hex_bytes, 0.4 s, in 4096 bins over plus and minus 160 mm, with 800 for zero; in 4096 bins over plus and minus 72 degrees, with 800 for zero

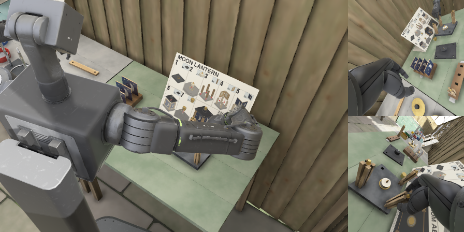R 176 1101 837, 1 100 1, -77 0 64, 16, tips 13 19 105, 13 59 106, 5 36 61, -8 33 53, -18 33 48. L -457 878 1055, -1 100 1, -90 0 -44, 13, tips 13 -21 104, 13 -58 105, 5 -37 62, -9 -34 55, -18 -33 50. Base. Camera 2020, 1 76 65, 100 -1 0

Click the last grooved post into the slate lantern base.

7F77F9602800800800C7F7FE7F28007FE8187F78008078108017FD8117FD7F981E8E6844A708038049C0C6A800800800800800800800800800800800800800800800800800800
